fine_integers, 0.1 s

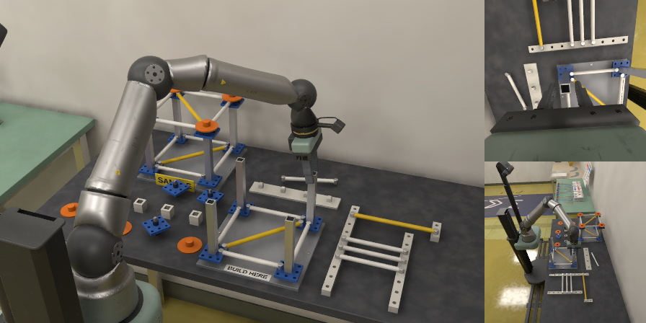R 520 -335 186, 0 -17 -99, -100 0 0, 38. Base. Camera -714 -633 1032, 78 31 -54, 36 -93 -2
52039,-33514,18563,21327,-21354,1862,3782,0,0,0

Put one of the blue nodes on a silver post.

52018,-32099,21543,21659,-21008,1846,3082,0,4,0
